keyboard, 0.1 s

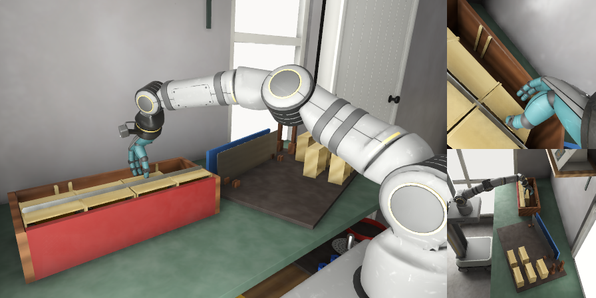R -208 297 724, 13 98 -12, -62 17 77, 43, tips 13 11 104, 20 67 105, 6 67 106. Base. Camera 428, 1 30 95, 100 -2 0

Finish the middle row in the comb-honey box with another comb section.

> d2 r5 w1 x1
